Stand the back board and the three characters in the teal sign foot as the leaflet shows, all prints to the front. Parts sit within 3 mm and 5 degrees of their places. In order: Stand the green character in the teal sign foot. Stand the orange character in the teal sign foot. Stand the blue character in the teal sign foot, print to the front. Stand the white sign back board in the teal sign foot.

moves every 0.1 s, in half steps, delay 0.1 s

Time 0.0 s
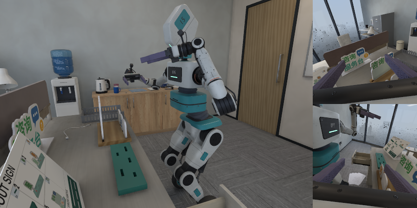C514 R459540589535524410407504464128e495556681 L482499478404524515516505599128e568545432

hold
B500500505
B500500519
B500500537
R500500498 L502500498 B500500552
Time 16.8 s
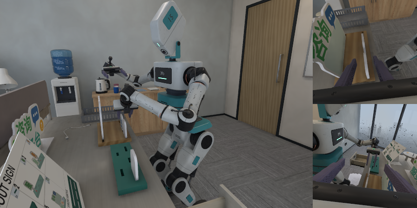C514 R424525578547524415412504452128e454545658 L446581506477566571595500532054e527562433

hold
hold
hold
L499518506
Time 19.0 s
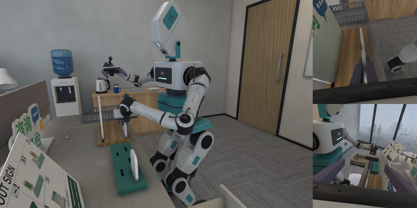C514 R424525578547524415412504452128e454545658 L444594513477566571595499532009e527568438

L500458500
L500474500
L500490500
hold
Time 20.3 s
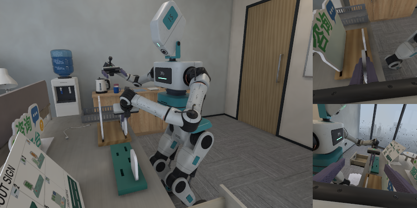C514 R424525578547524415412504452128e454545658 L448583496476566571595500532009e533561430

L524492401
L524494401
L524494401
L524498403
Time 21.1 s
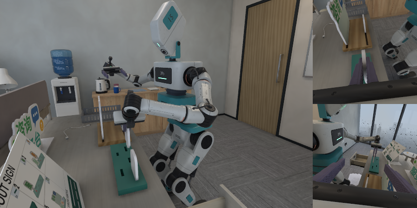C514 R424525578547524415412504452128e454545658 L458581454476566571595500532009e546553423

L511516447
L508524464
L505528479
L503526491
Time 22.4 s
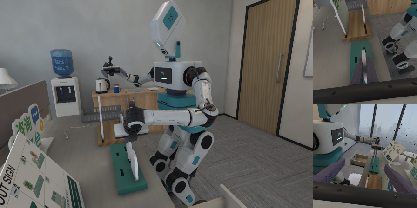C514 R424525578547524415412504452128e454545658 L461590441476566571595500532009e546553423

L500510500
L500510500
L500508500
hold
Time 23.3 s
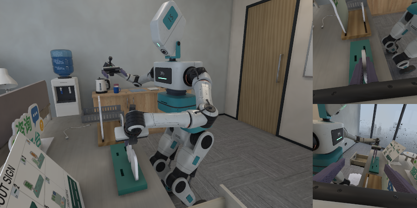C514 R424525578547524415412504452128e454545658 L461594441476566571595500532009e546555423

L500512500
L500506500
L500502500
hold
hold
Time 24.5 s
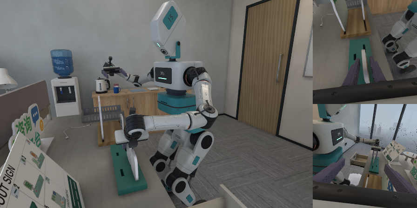C514 R424525578547524415412504452128e454545658 L461596441476566571595500532031e546555424

L499466504
L495444517
L490432536
L485434557
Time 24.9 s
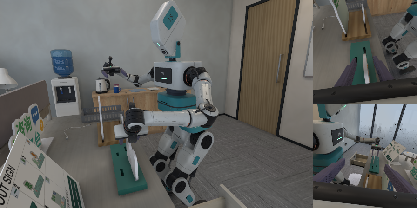C514 R424525578547524415412504452128e454545658 L461590443476566571595500532054e546554423

L479444579502500502500
L475458593
L474470598
L475480602
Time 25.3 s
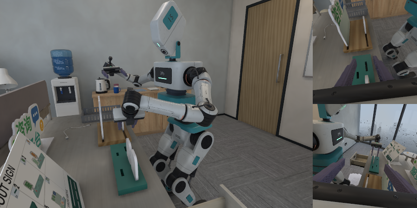C514 R424525578547524415412504452128e454545658 L457577459476566571595500532054e544553423

L473488604
L473494604502500502500
L473498602
L473500602
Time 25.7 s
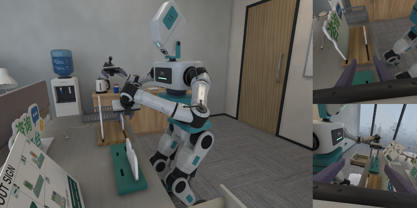C514 R424525578547524415412504452128e454545658 L451574482476566571595500532054e537556426

L473502604502500500500
L473504604
L473506602502500502500
L473510600
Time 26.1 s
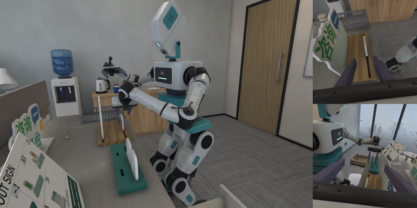C514 R424525578547524415412504452128e454545658 L445575505476565572595500532054e526559432

L472512598
L475516590502498502500
L479518577
L484520560
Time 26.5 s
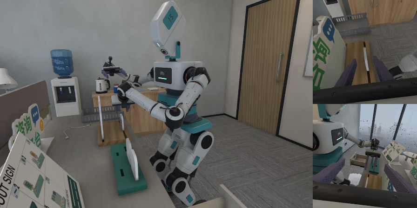C514 R424525578547524415412504452128e454545658 L439577527476564573595500532054e515562441

L485520543e481516532
L491516528
hold
hold
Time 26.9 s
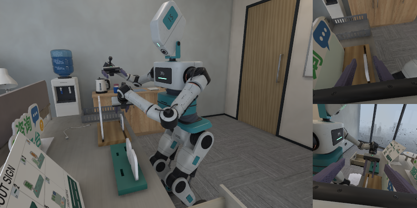C514 R424525578547524415412504452128e454545658 L436582537475564573595500532054e510565448

hold
hold
L497520507
L494540515500500500477
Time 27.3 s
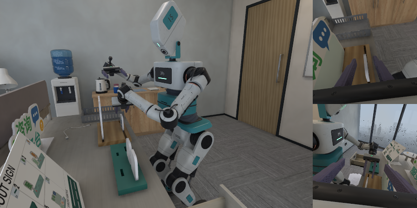C514 R424525578547524415412504452128e454545658 L436582537475564573595500532054e510565448

L493548519
L493550519
L495544517
L496534513
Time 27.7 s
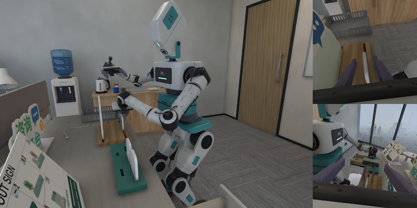C514 R424525578547524415412504452128e454545658 L434591541475564573595500532044e511569451

L499518506
hold
hold
L500500498500500500469
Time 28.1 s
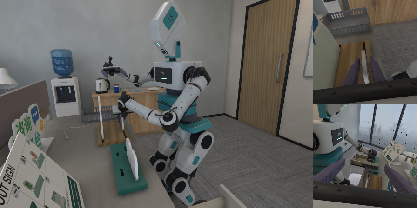C514 R424525578547524415412504452128e454545658 L434596543475564573595500532031e511571453

hold
hold
hold
hold
hold
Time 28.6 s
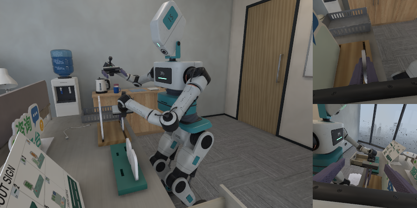C514 R424525578547524415412504452128e454545658 L434596543475564573595500532009e511571452

L500498500
L498488500
L498474500
L500462502
L502458502
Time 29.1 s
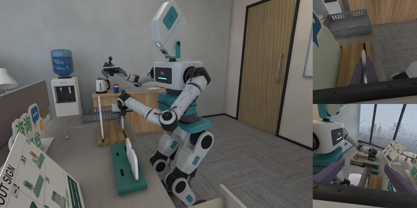C514 R424525578547524415412504452128e454545658 L434592543475564573595500532009e510569452

L502472500
hold
hold
hold
L500492490500490500500
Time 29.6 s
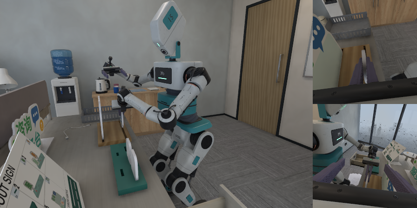C514 R424525578547524415412504452128e454545658 L434588543475564573595500532009e509567451

L500484478500478500500
L499486470500470500500
L499490468502464500500
L500492465502462500500
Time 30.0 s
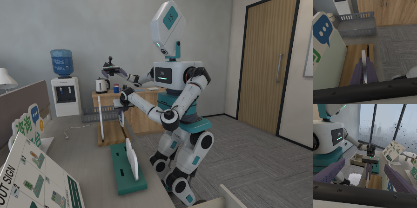C514 R424525578547524415412504452128e454545658 L434585538465564568589500545009e512567448

L500492465500462500500
L500494464500462500500
L502496463500462500500
L502496463500462500500
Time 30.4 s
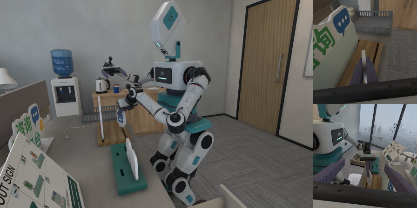C514 R424525578547524415412504452128e454545658 L434584530446563556572500569009e519570444

L501498461500462500500
L501498461500462500500
L503496461500462500500
L504496463500462498500
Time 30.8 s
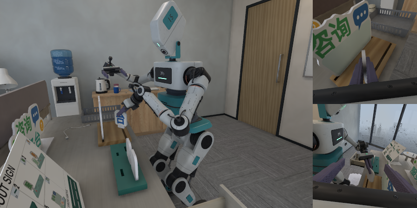C514 R424525578547524415412504452128e454545658 L434583522432563538549500587009e524574445

L504496463500462498500
L506498462500462500500
L505498461498462500500e491508518
L506498462498462500500e464458480
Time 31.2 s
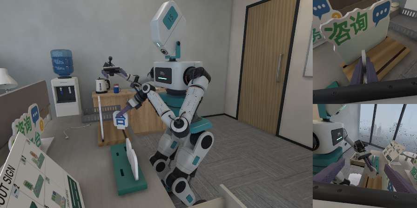C514 R424525578547524415412504452128e454545658 L435582513425563517522499598009e524577449

L506498462500462500500e445414453
L507498458500462498500e442408459
L509498456502462498500e452428482
L509498458502460498500e458452501
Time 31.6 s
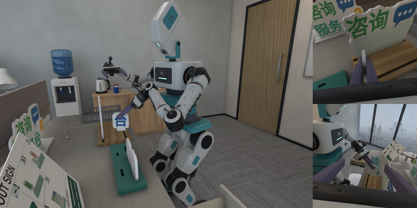C514 R424525578547524415412504452128e454545658 L437582505423563494493500600009e515564443

L509498460500460498500e462468513
L512498461500462498500e464470514
L512498463500462500500e464464514
L512498461500462500500e464460514
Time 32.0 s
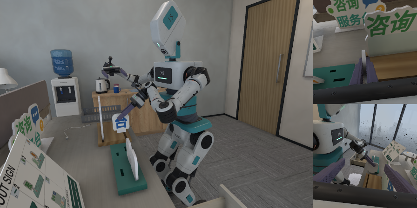C514 R424525578547524415412504452128e454545658 L439581496428564472464500593009e506555444

L512500461500462500500e461440511
L512500463500462500500e455408512
L512498463500462498500e458394513
L514498461502460498500e468406516
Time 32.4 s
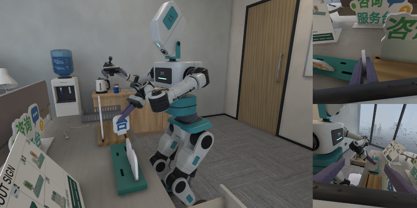C514 R424525578547524415412504452128e454545658 L441581487439563452439500579009e498541446

L516498461502460500500e477428520
L516500463500462500500e481442521
Re500502500 L514502465500462500500e485452521
L514502465502462500500e491462516
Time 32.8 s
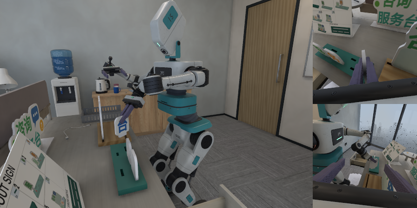C514 R424525578547524415412504452128e454545658 L445581479456563436418500557009e492524450

L514500465502462500500e493468515
L517502467500462498500e493468515
L517504469500462498500e491470520
L515506469500462500500e494470515
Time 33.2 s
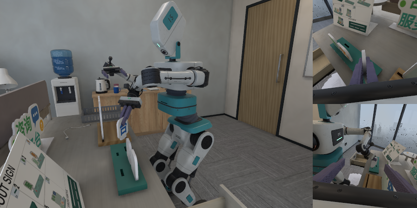C514 R424525578547524415412504452128e454545658 L448581471476564426405500531009e490516454

L515506469500462502500e495470517
L515508471500462500500e495474517
L516512473502462500500e495474519
L515520479500462500500e491480528
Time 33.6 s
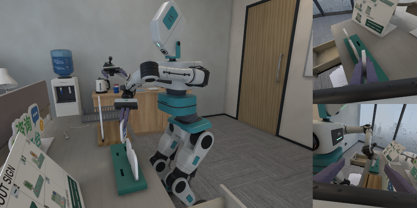C514 R424525578547524415412504452128e454545658 L452583464499563423400500501009e489510458

L512524486500464500500e487492531
L507522495500470500500e487502529
L504518501500476502500e491510518
L502512502500486502500e495512507
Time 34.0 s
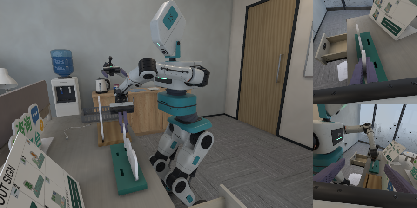C514 R424525578547524415412504452128e454545658 L454587461520563425403500474009e486508464

Le498502502
hold
hold
L502504500
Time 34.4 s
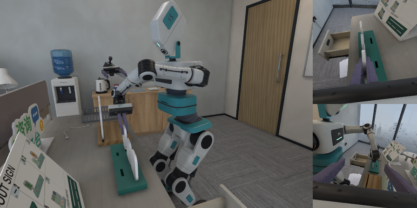C514 R424525578547524415412504452128e454545658 L454589461524564427405499468009e485509465

L502508500
L502510502
L500510502
L500512500
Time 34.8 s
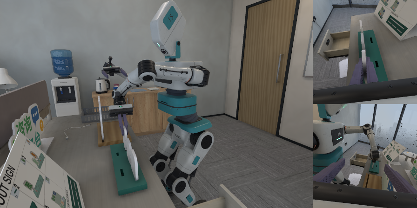C514 R424525578547524415412504452128e454545658 L455590461524564427405499468009e485510465

L500512500
hold
hold
hold
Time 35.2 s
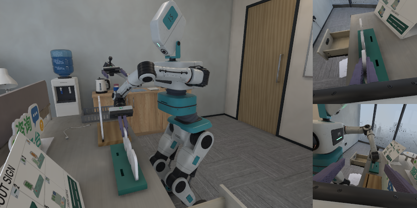C514 R424525578547524415412504452128e454545658 L455593461524564427405499468009e485511465

L500508498
L500516498
L500516500
L500512500
hold
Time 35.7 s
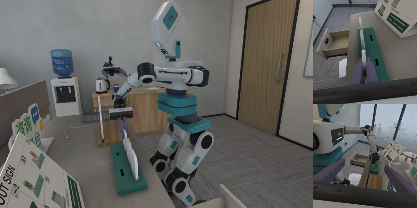C514 R424525578547524415412504452128e454545658 L455595461524564427405500468009e485513466

L500502500
hold
hold
L500502500500500500522
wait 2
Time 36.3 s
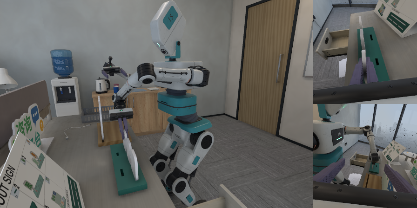C514 R424525578547524415412504452128e454545658 L455596461524564427405500468013e484514466

hold
hold
hold
R494504491502500502460 L500488500500500500523
R483512474507502505460 L502464500
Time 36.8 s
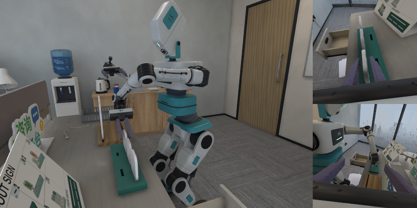C514 R424525578547525415412504452128e454545658 L455596461524564427405500468042e484514466

R474518456513506506460 L509440490
R466524441517508507460 L521424480e524426484
R459530428518508509460 L537424465e536416474
R454534421518508511467 L554434448
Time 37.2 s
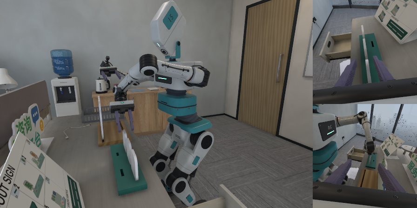C514 R418530567543536417410504456076e449541655 L458582458523564427405499469054e488503463

R453536415518508511500 L568454434
R455536414518508511500 L575474426
R459538416518508511500 L578488424
R464540419518508509500 L580494423
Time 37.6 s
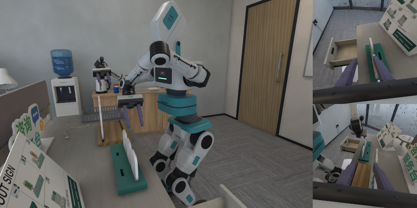C514 R408537549536550421408503460054e437544641 L473573443523564427405499469054e500491450

R471540428518508509500 L580498423
R477538437518510511500 L580498423
R485532450518508511500 L580498423
R496528462514506508500 L578498424
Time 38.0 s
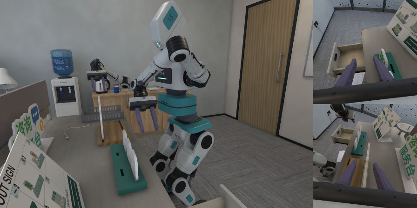C514 R403546534527563428406501466054e430543628 L491573426523564427405499469054e518488435

R498520476509506505500 L578496424
L578496424e617528451
L578498424e632558451
R502502500 L580498423e644582461
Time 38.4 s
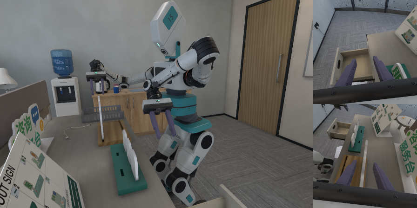C514 R402549530523568431405500468054e428543625 L508572409524564427405499469054e543491423

L580498423e650600478
R500500500 L578498424e648612499
L578498424e635608519
L579496426e618598537
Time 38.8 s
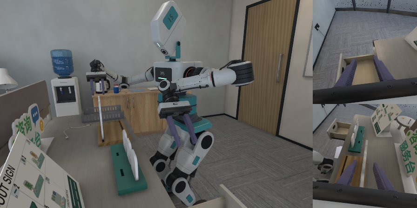C514 R402549530523568430405500468054e428543625 L525572393523565427405499469054e576512419

L575496430e597574544
L564496436e572546542
L554496448e553522536
L540496459e537508526
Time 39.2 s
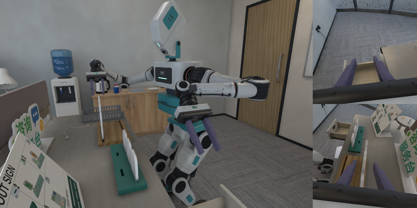C514 R402549530523568430405500468054e428543625 L541571378524564427405500468054e598529428

L526496473e519498515
Le505500505
hold
hold
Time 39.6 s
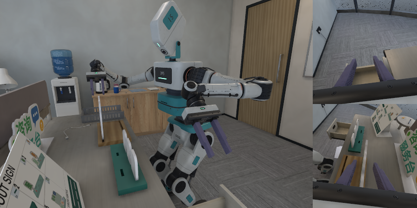C514 R402549530523568431405500468054e428543625 L545571374524564427405500468054e604530432

hold
R503522493
R506546487500500500477
R507558483
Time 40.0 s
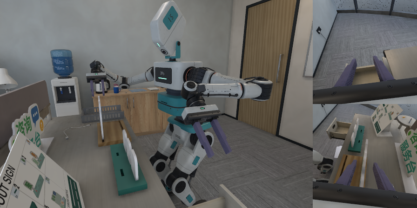C514 R403553529523568431405500468054e429544625 L545571374524564427405499468054e604530432

R507560481
R505554483
R504540487
R501522494
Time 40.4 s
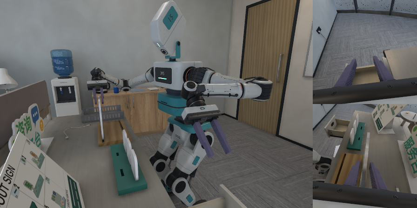C514 R404565525524568431405501468031e431549625 L545571374524564427405499468054e604530432

hold
hold
R500500502500500502470
hold
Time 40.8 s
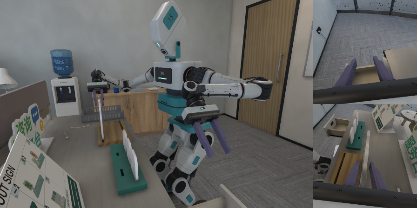C514 R404566524523568431405500468031e431551625 L545571374524564427405499468054e604530432

hold
hold
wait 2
R500496498
R500486498
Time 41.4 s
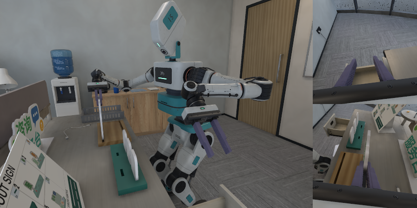C514 R404566525523568431405500468010e431550625 L545571374524564427405499468054e604530432

R500472500
R500460500
R500456500
R500470500
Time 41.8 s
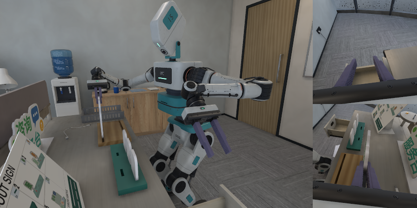C514 R404561524523568431405500468010e430548624 L545571374524564427405499468054e604530432

hold
hold
hold
R507490485
